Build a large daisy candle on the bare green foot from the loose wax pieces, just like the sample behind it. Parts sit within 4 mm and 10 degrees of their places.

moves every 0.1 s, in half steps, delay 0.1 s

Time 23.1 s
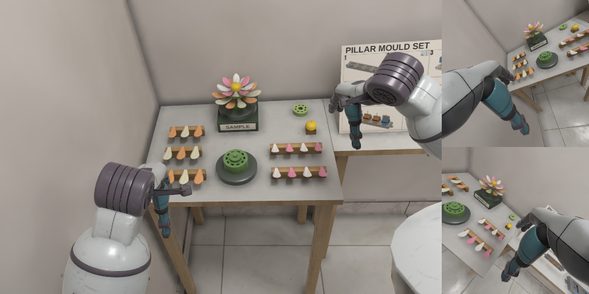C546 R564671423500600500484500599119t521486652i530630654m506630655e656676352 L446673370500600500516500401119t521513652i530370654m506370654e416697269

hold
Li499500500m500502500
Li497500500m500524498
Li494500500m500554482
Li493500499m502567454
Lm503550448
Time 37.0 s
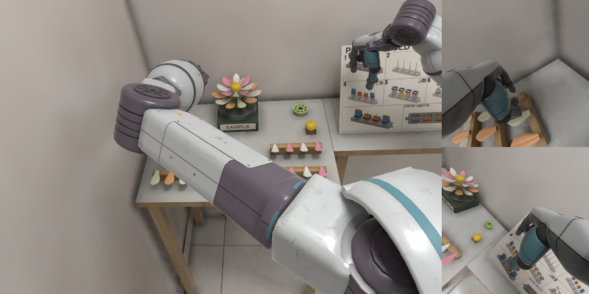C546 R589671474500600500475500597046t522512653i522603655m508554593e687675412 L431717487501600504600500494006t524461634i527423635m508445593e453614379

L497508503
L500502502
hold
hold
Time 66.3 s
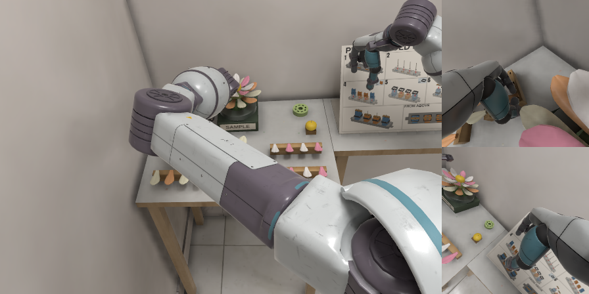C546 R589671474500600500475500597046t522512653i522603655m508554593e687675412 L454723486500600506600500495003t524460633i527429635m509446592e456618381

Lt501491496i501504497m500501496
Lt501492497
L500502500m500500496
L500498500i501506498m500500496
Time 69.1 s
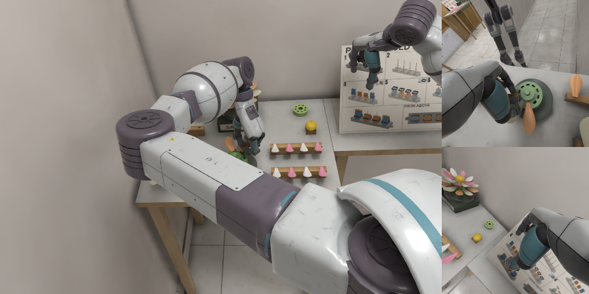C546 R589671474500600500475500597046t522512653i522603655m508554593e687675412 L495712448477597505440482578000t524457633i527428634m509445579e449625374

hold
hold
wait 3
L500504500498498500500
L500508500
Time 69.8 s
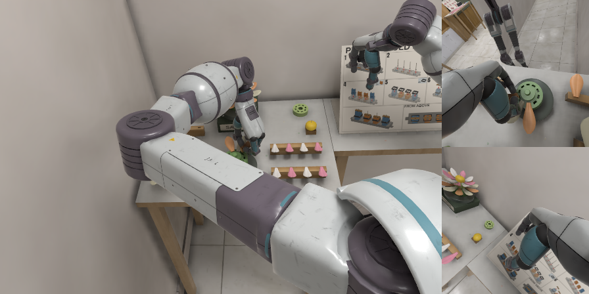C546 R589671474500600500475500597046t522512653i522603655m508554593e687675412 L495712448478597505440482578000t524457633i527428634m509445579e449625374

L500510500499498498500
L498510500499498498500
L498510500
L500510500
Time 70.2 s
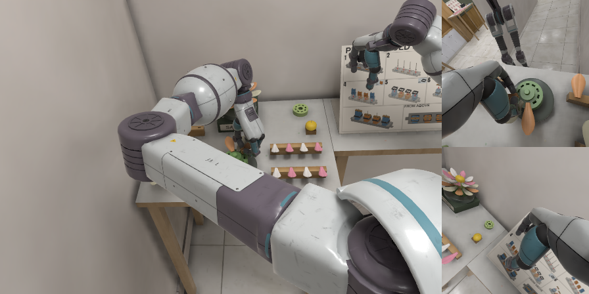C546 R589671474500600500475500597046t522512653i522603655m508554593e687675412 L495714448479598503438484577000t524457633i527428634m509445579e450627374

L500506500
L500504500
hold
L500502500
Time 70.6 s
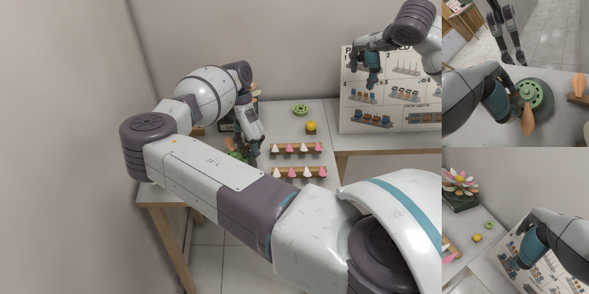C546 R589671474500600500475500597046t522512653i522603655m508554593e687675412 L495715448479598503439484577000t524457633i527429634m509445579e450627374

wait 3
L500502500
L500504500
L500506500
L500506500t501496498i501504498
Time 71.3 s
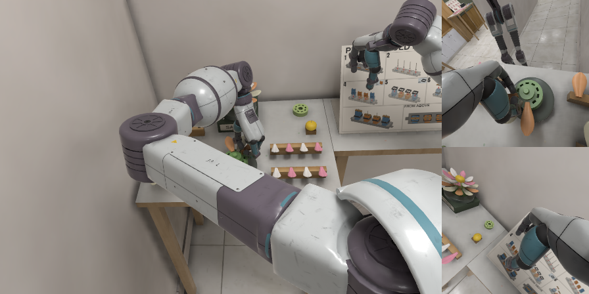C546 R589671474500600500475500597046t522512653i522603655m508554593e687675412 L495716448479598503439484577000t524457633i527429634m509445579e450628374

Lt500499499i500501499
Lt500501500i500499500
hold
Lt500501500i500499500
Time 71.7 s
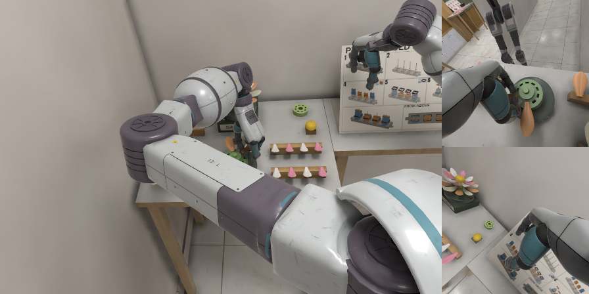C546 R589671474500600500475500597046t522512653i522603655m508554593e687675412 L495717448479598503439484577001t524458633i527428634m509445579e450628374

Lt500502500i500499500
Lt500503500i499498500
Lt500503500
hold
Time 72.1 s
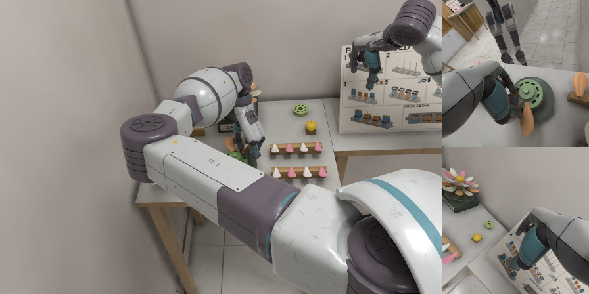C546 R589671474500600500475500597046t522512653i522603655m508554593e687675412 L495717448479598504439484577003t524459633i527427634m509445579e450628374

Lt500502500i500499500
L500500500
L500496500
L500490500500500498500t500501501
L498484501504502493500t500499500m500501505
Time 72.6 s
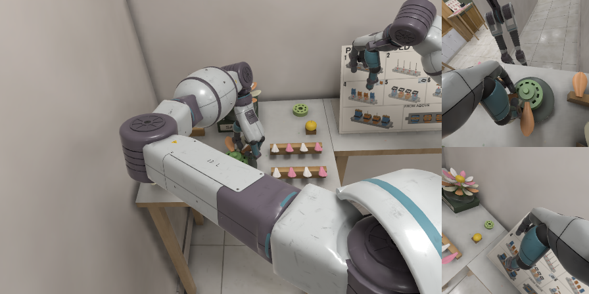C546 R589671474500600500475500597046t522512653i522603655m508554593e687675412 L495716448479598504439484577007t524461632i527425634m509445579e450628374

L493482502507506487500t500499501i500499501m500500507
L486486507514510477500m500500507
L481490510518512467500m500500508
L481496510521512464500m500500507
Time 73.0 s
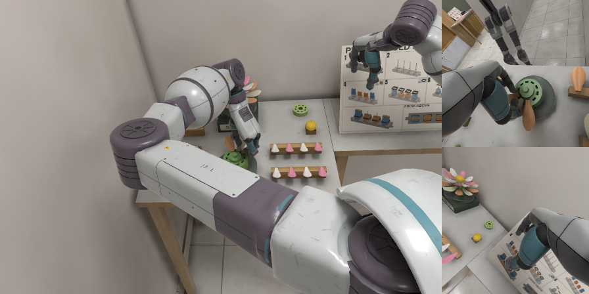C546 R589671474500600500475500597046t522512653i522603655m508554593e687675412 L494713449492599512441486579006t524461633i527424635m509445586e447627370

L484500508518510467500m500501506
L490508506512506478500m500500503
L497512503507504489500
L500514502
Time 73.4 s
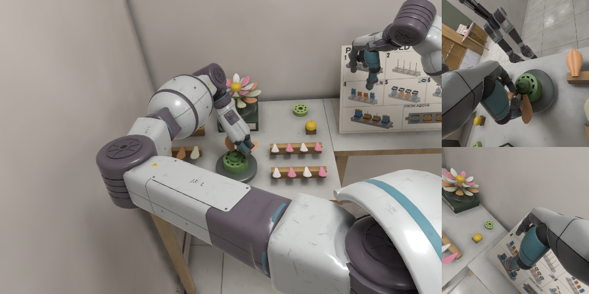C546 R589671474500600500475500597046t522512653i522603655m508554593e687675412 L492713451513597522443489582006t524461633i527424635m509446593e441631362

L500510502
hold
Li499499500
L500498500
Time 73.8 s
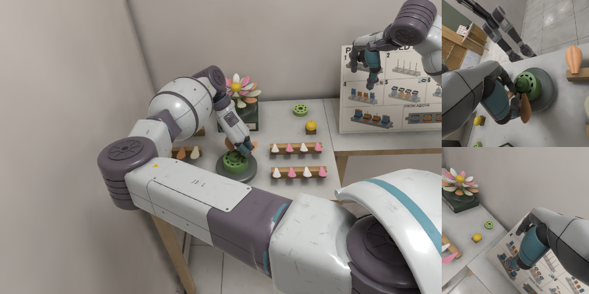C546 R589671474500600500475500597046t522512653i522603655m508554593e687675412 L492715451514596523444488582006t524461633i527424635m509446593e441632362

L498488500
L489476502500510502500
L476470504498524501500e508476518
L456472510495544503500
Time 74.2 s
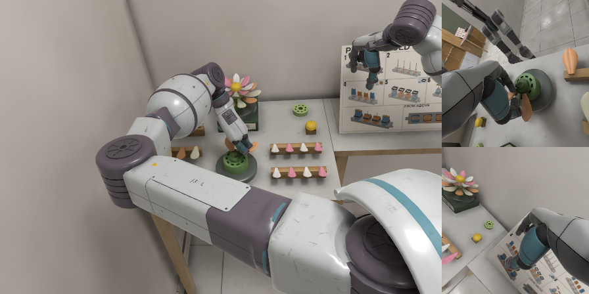C546 R589671474500600500475500597046t522512653i522603655m508554593e687675412 L490711451514596522448488585006t524461633i526423635m509445593e441631362

L439480514494560507500
L429484520493572511500
L423490518493576513500e534468547
L424496516495578513500e529452542
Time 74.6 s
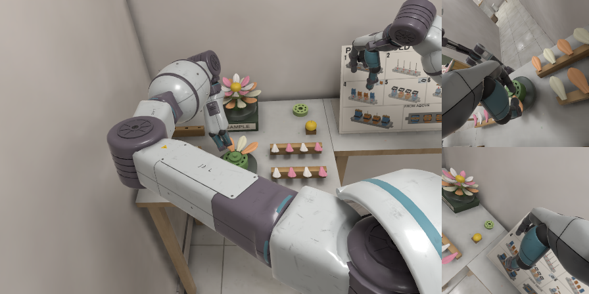C546 R589671474500600500475500597046t522512653i522603655m508554593e687675412 L477707454518598511492490599006t524461633i526423635m509445593e446626370

L424502514498578516500e519462525
L422504514500578516500e506476508
L424510514502580515500
L424512514505580514500
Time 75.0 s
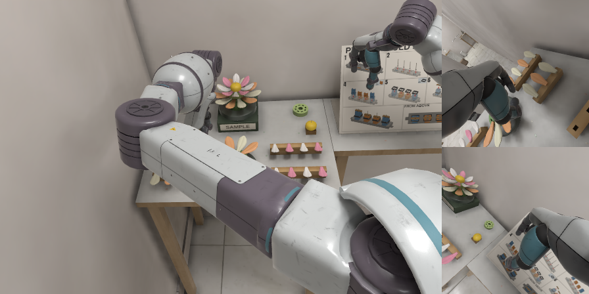C546 R589671474500600500475500597046t522512653i522603655m508554593e687675412 L460707456513599500548493587006t524461633i526423635m509445593e450619375

L422512514505578514500
L423514512507578512500
L425516511510578511500
L430518508512574509500
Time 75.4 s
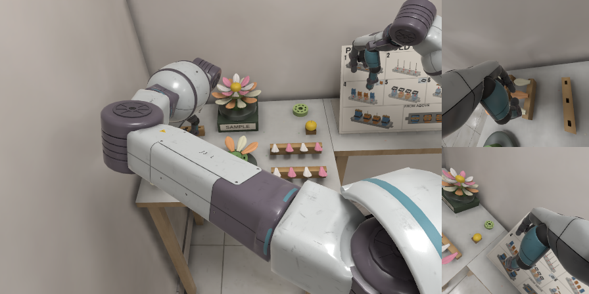C546 R589671474500600500475500597046t522512653i522603655m508554593e687675412 L441711460504600499592497539006t524461633i526423635m509445593e443614367

L436522507511566507500
L450530504509552504500e467496451
L464534506509538504500
L479528503508524502500
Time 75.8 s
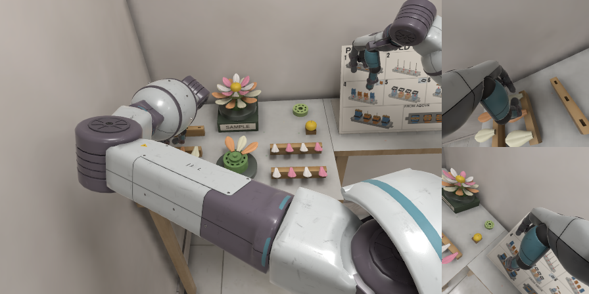C546 R589671474500600500475500597046t522512653i522603655m508554593e687676412 L430716461500600503600500501006t524461633i526423635m509445593e436614357

L487518501504514501500
L494508501
L498504500
hold
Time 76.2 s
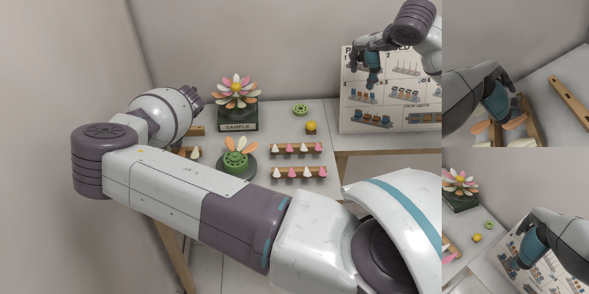C546 R589671474500600500475500597046t522512653i522603655m508554593e687675412 L428719461500600505600500494006t524461633i526423635m509445593e435614355

hold
hold
L500506500
L500510500
L500514500
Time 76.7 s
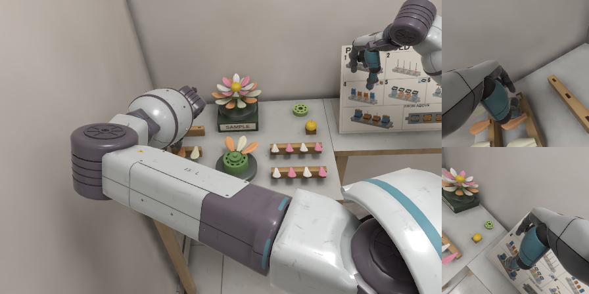C546 R589671474500600500475500597046t522512653i522603655m508554593e687675412 L428719461500600505600500494006t524461633i526423635m509445593e435615355

L500516500
L500516500
L500512500
L500508500
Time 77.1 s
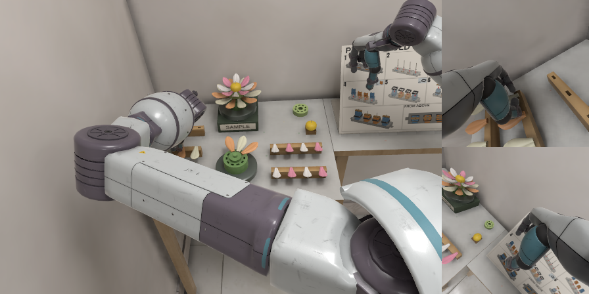C546 R589671474500600500475500597046t522512653i522603655m508554593e687676412 L428723461500600505600500494006t524461633i526423635m509445593e435616356

L500506500
L500506500
Lt500498500i500501501
Lt500495500i500504501
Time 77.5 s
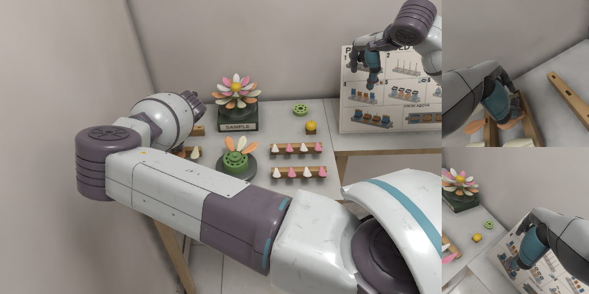C546 R589671474500600500475500597046t522512653i522603655m508554593e687675412 L428723461500600505600500494006t524461633i526423635m509445593e436617356

hold
Lt500495499i500505500
Lt500501499i500505500
Lt500499499i500502499
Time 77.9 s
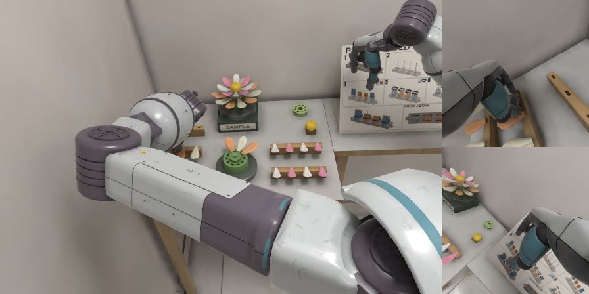C546 R589671474500600500475500597046t522512653i522603655m508554593e687676412 L428723461500600505600500494001t524458634i527427636m509445593e436617356

Lt501496498i501504498m500500497
Lt501493497i501505497m500501496
Lt501493497
L500504500t501493497i501506497m500500496
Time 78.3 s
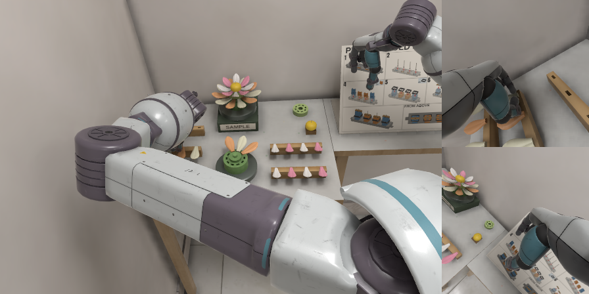C546 R589671474500600500475500597046t522512653i522603655m508554593e687676412 L428723461500600505600500494001t524458633i527428635m509446590e435617356

L498500500m500500496
L498490500500500500500m500500496
L502478499500498500500t501493498m500500496
L518466494500488498500
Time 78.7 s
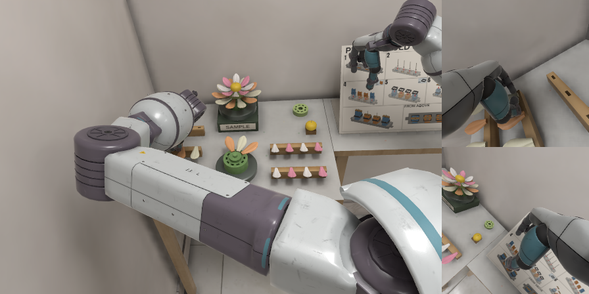C546 R589671474500600500475500597046t522512653i522603655m508554593e687676412 L428722461500600505600500495000t524458633i527428635m509446585e435617356

L538464487502474499500m500500496
L567468479503454497500
L591472475503436495500i501506497m500499497
L606476470504428493500e530500544
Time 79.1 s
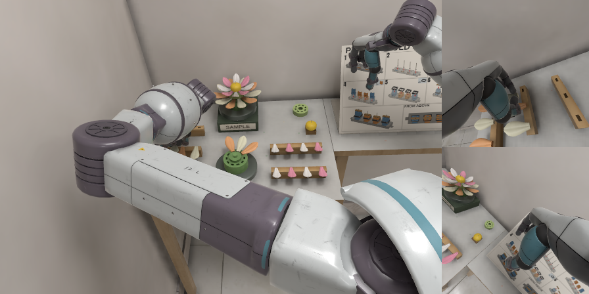C546 R589671474500600500475500597046t522512653i522603655m508554593e687675412 L439714458501600509598497520000t524457633i527428635m509446581e436614357

L611478467504424493500
L613476468503422495500m500499499
L614482464503420495500
L615486466505420495500
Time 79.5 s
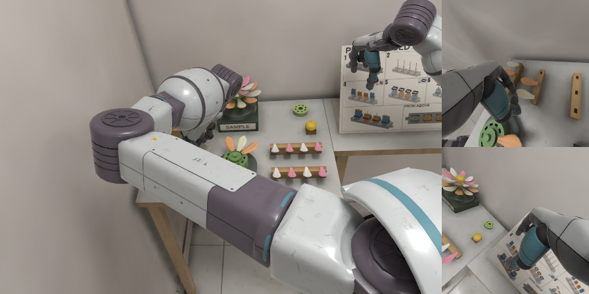C546 R589671474500600500475500597046t522512653i522603655m508554593e687675412 L465709451498599516566489574000t524457633i527429635m509444579e443617366

L615490466507422498500
L611500467506424499500e522522528
L606508470504428499500e521522524
L584516475502442499500
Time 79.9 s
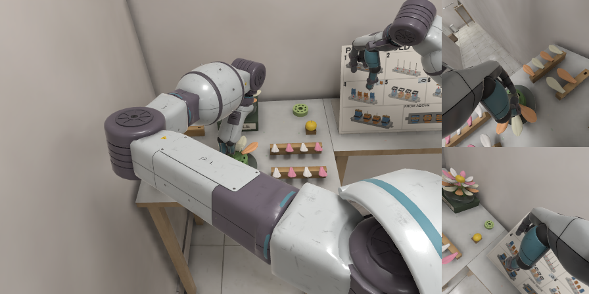C546 R589671474500600500475500597046t522512653i522603655m508554593e687675412 L486708445489598519523484596000t524457633i527429635m509444579e446620370

L560518484502458499500
L531520489500476498500
L512516495
L502508499
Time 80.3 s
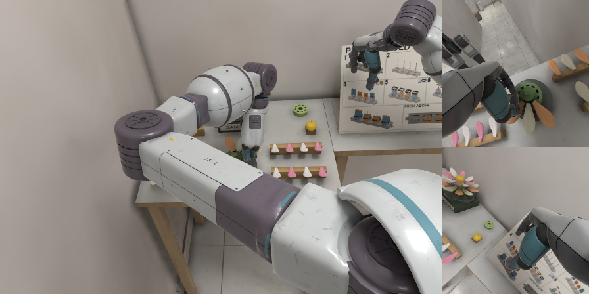C546 R589671474500600500475500597046t522512653i522603655m508554593e687675412 L496711442484597518497482598000t524457633i527429635m509444579e449625373

L502504500
hold
hold
hold
hold
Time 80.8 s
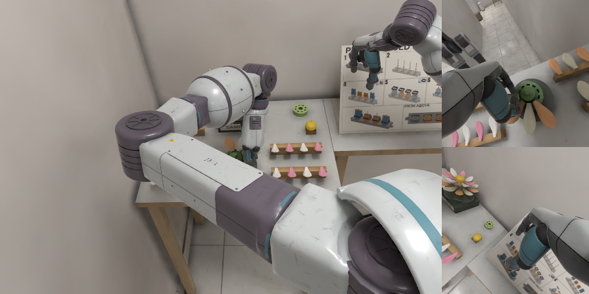C546 R589671474500600500475500597046t522512653i522603655m508554593e687675412 L497712442485597517497482598000t524457633i527429635m509444579e449625373

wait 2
L498504500500498500500
L498508500500496500500
L498510501
L500510502500498502500
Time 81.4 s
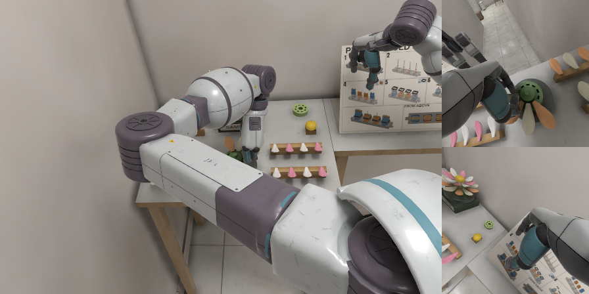C546 R589671474500600500475500597046t522512653i522603655m508554593e687675412 L496713442485597517495482598000t524457633i527429635m509444579e449626373

L500510500
L502508499
L500506500
L500506500
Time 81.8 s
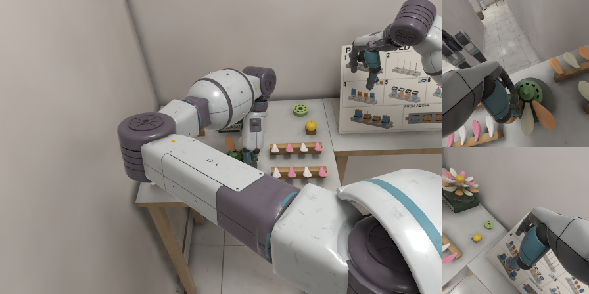C546 R589671474500600500475500597046t522512653i522603655m508554593e687675412 L496715442484597517495482598000t524457633i527429635m509444579e449627373

hold
hold
hold
hold
hold
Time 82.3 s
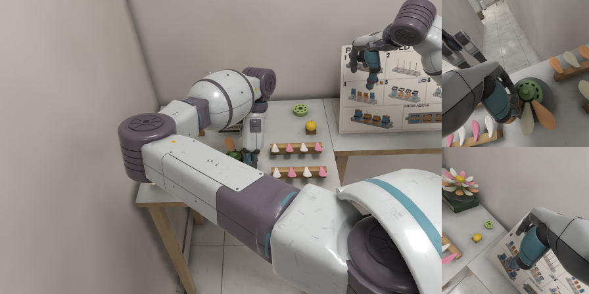C546 R589671474500600500475500597046t522512653i522603655m508554593e687675412 L496715442484597517495482598000t524457633i527429635m509444579e450627374

L500502500
L500504500
L500504500
L500504500t501495498i501504499
Lt500498499i500501499
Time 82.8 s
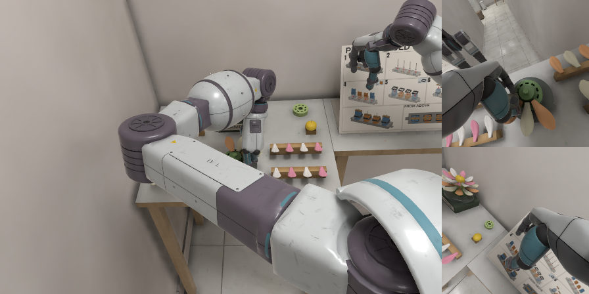C546 R589671474500600500475500597046t522512653i522603655m508554593e687675412 L496716442484597517495482598000t524457633i527429635m509444579e450628374

Lt500501500i500499500
L500500500
Lt500501500i500499500
Lt500502500i500499500
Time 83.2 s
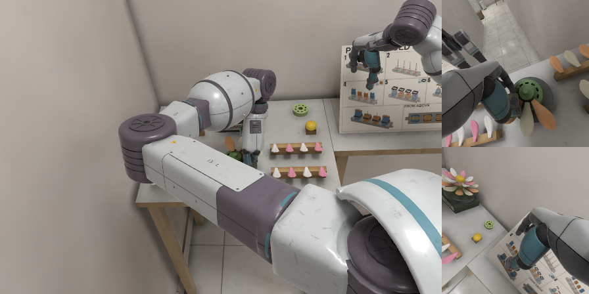C546 R589671474500600500475500597046t522512653i522603655m508554593e687675412 L496716442484597517495482598002t524458633i527427635m509444579e450628374

Lt500503500i499497500
Lm500500501
Lm500501506
Li500498500m500500507
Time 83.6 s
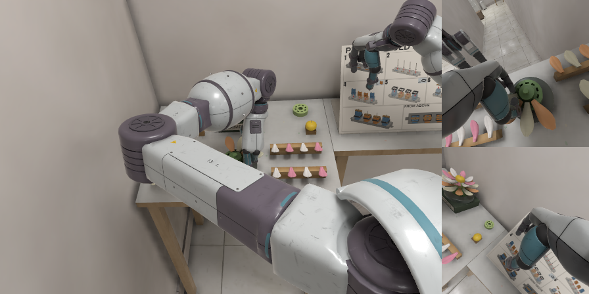C546 R589671474500600500475500597046t522512653i522603655m508554593e687675412 L496716442484597517495482598006t524460633i527425635m509444581e450628374

Lm500500507
L500496500m500500507
L500490500499500498500m500501506
L499484504498502491500m500501505
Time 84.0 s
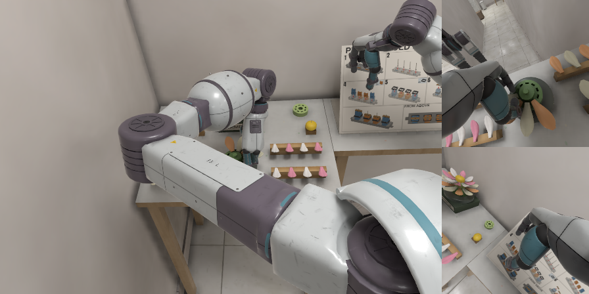C546 R589671474500600500475500597046t522512653i522603655m508554593e687675412 L496716442484597517495482598007t524461633i527423635m509445589e450628374

L496482507498506483500
L493486513496510472500
L490492516495512462500
L491496518495512460500
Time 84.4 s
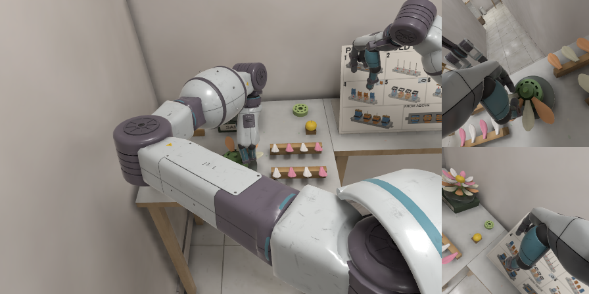C546 R589671474500600500475500597046t522512653i522603655m508554593e687675412 L496712444505599514498486599006t524461633i527423635m509446593e447628371

L491498518497512462500
L495508513498508475500
L499514506498504489500
L502512500
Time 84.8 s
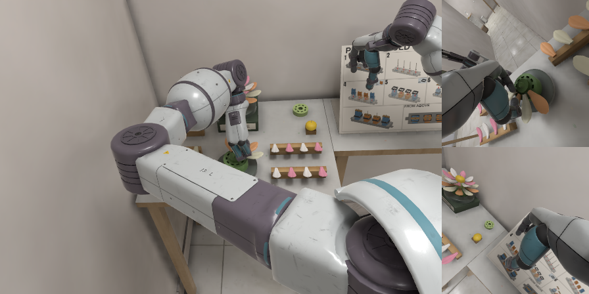C546 R589671474500600500475500597046t522512653i522603655m508554593e687675412 L496713447524596511502488599006t524461633i527423635m509446593e447631369

L500508500
L500506500500500500500
L500502500
L500496500
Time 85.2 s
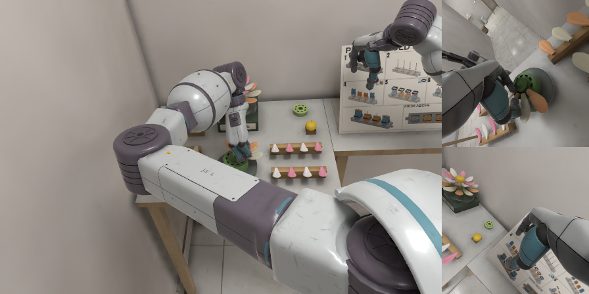C546 R589671474500600500475500597046t522512653i522603655m508554593e687675412 L496715447524596511502488599006t524461633i527423635m509446593e447632370

L498486500500502500500i499500501
L487474503500510502500
L471468509499522504500
L451472517500542508500e511452523
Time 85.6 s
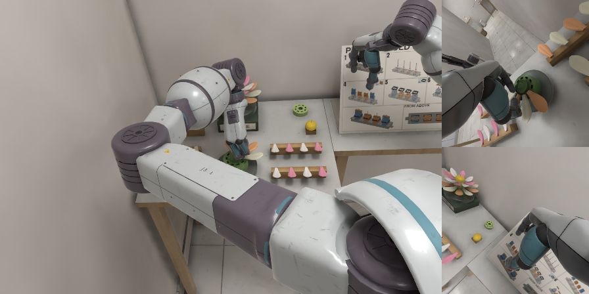C546 R589671474500600500475500597046t522512653i522603655m508554593e687675412 L494711447524597509508488599006t524461633i526423636m509446593e447630370

L431478522499560512500e517420533
L415484527500572516500e516418529
L407494527502576517500e507444512
L407506525504578517500e495466495
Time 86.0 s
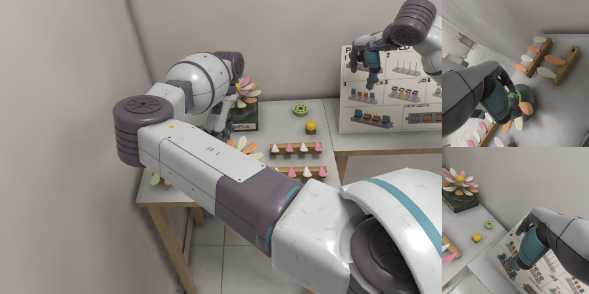C546 R589671474500600500475500597046t522512653i522603655m508554593e687675412 L478707452518598499551491585006t524461633i526423636m509446593e449617375

L406510522508578518500e482474481
L406516522510578517500e469478466
L408520521513576514500e459490449
L415522520514572512500e453498439
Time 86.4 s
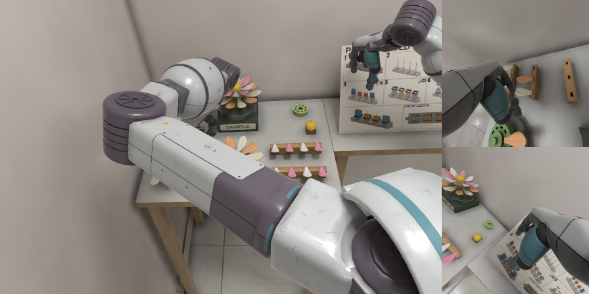C546 R589671474500600500475500597046t522512653i522603655m508554593e687676412 L457710456506600497590496543006t524461633i526423636m509446593e446611372

L424526516514564510500
L442536510513550505500
L459532508512534503500
L476528504508522502500
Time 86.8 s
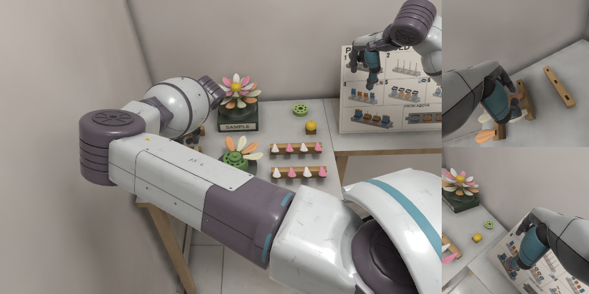C546 R589670474500600500475500597046t522512653i522603655m508554593e687676412 L443715460501600503600499502006t524461633i526423636m509446593e438612361

L489520503504512501500
L495508503
hold
L498500500502500500500
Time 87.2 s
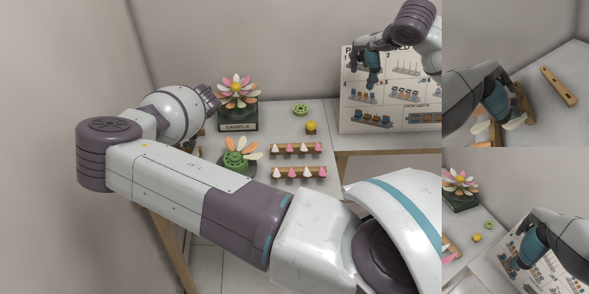C546 R589671474500600500475500597046t522512653i522603655m508554593e687676412 L440719461501600505600500494006t524461633i526423636m509446593e437613358

hold
hold
hold
L502506500
L500510500
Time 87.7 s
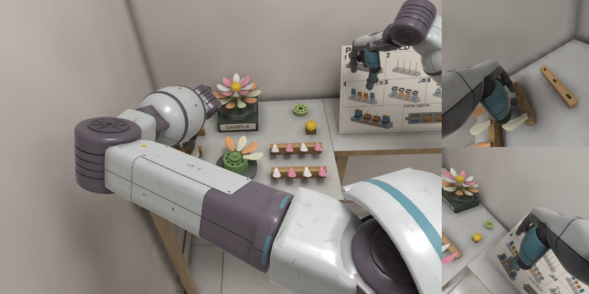C546 R589671474500600500475500597046t522512653i522603655m508554593e687676412 L440719460500600505600500494006t524461633i526423636m509446593e436613358

L500514500
L500514500
L500516500
L500514500
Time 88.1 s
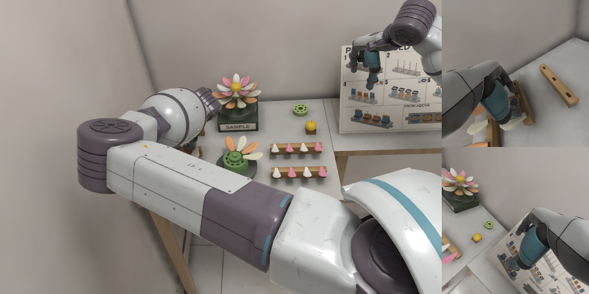C546 R589671474500600500475500597046t522512653i522603655m508554593e687676412 L440721461500600505600500494006t524461633i526423636m509446593e437615358

L500512500
L500508500t500499500
hold
Lt500498500i500502500
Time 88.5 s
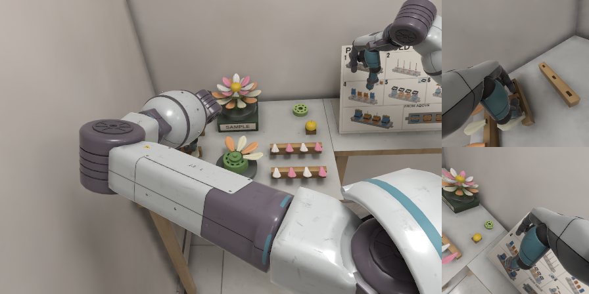C546 R589671474500600500475500597046t522512653i522603655m508554593e687675412 L440723461500600506600500494006t524461633i526423635m509446593e437616359

Lt500495500i500505500
Lt500499500
Li500504501
hold
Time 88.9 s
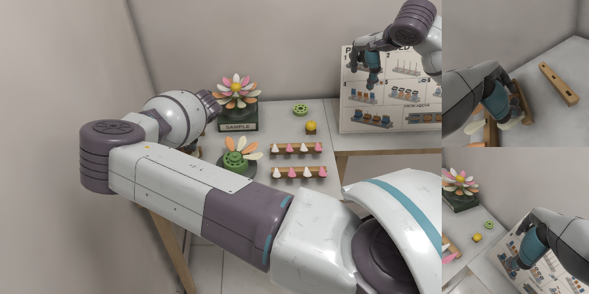C546 R589671474500600500475500597046t522512653i522603655m508554593e687676412 L440723461501600505600500494002t524459634i527427635m509446593e437616359

Lt500497498i500501499
Lt501494497i501503498m500500496
Lt501492497i501505497
hold
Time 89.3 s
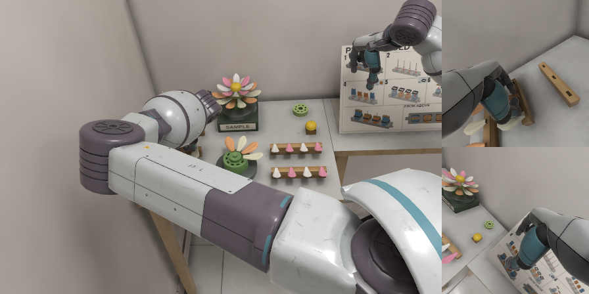C546 R589671474500600500475500597046t522512653i522603655m508554593e687676412 L440723461501600506600500494002t524459633i527428635m509446592e437616359

L500502500t501493498m500500496
L500498500i501506497m500500496
L500488500m500500496
L502476499500498500500m500500496
